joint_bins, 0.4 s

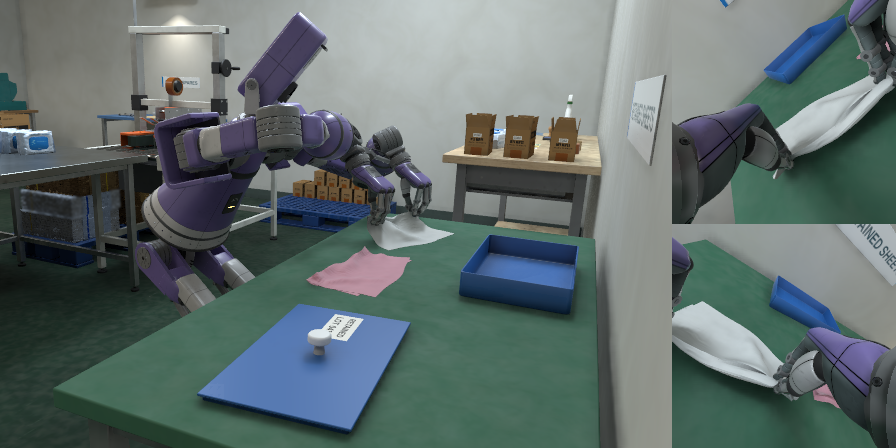R joints 142 15 -98 114 64 -93 109, 502 34 58, 3 0 -100, 99 -17 3, 0, tips 14 35 126, 23 48 125, 3 48 126, -13 47 122. L joints 81 57 -30 128 54 -89 40, 517 216 47, 5 -1 -100, -98 17 -5, 0, tips 14 -37 126, 17 -49 125, 4 -47 126, -13 -47 122. Torso joints 248. Base. Camera 1130 -1212 386, -50 83 -24, 85 52 3

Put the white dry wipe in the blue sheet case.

128 128 128 128 128 128 128 0 128 128 128 128 128 128 128 128 128 128 128 128 133 127 129 128 131 124 128 0 128 128 128 128 128 128 128 128 128 128 128 128 128 128 128 128
